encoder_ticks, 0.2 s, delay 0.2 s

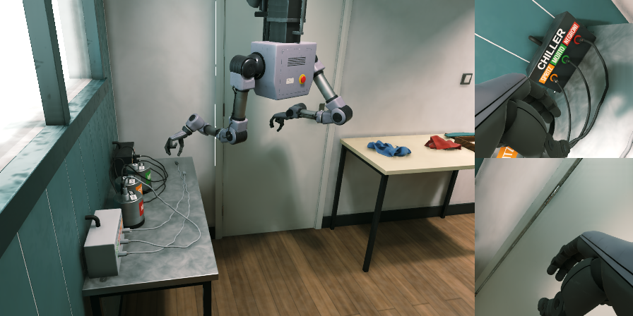R joints -46 11 134 6 -32 0, 290 -283 201, 32 0 -95, 94 14 32, 34, tips 15 22 124, 23 72 125, 5 71 125, -11 40 66, -27 37 60. L joints 3 -1 84 -47 -76 54, 432 385 133, -20 28 -94, -60 -79 -10, 34, tips 15 -22 125, 23 -72 126, 5 -71 126, -11 -40 66, -27 -38 60. Torso joints 610. Base. Camera -1207 1299 878, 71 -60 -38, -64 -77 3
1525,2173,3569,2111,1687,2044,34,15,22,124,23,72,125,5,71,125,-11,40,66,-27,37,60,2081,2031,3007,1508,1178,2663,34,15,-22,125,23,-72,126,5,-71,126,-11,-40,66,-27,-38,60,610,0,0,2048

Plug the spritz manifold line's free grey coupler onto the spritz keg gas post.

1525,2175,3569,2112,1687,2045,34,15,22,124,22,72,125,5,72,125,-11,40,66,-27,37,60,2214,2000,2791,1558,1250,2834,34,15,-22,125,23,-72,126,5,-71,126,-11,-39,66,-27,-37,60,610,0,0,2048
